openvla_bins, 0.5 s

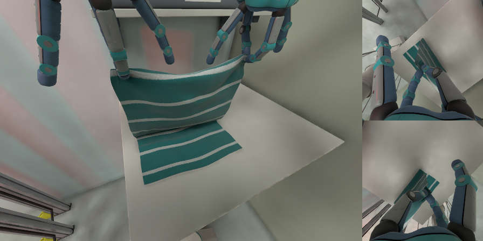R 134 -141 253, 5 56 83, 22 80 -55, 0, tips 0 5 120, 75 0 121, 0 18 119, -76 0 121. L -86 -77 172, -7 59 80, -47 -73 49, 0, tips 0 6 125, 83 0 119, 0 -7 124, -75 0 122. Base. Head -6 42. Camera 295, 0 -74 -67

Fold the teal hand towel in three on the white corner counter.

128 121 122 128 128 128 0 128 128 128 128 128 128 128 128 128 128 128 128 128 123 124 128 128 128 1 128 128 128 128 128 128 128 128 128 128 128 128 128 128 128 128 128
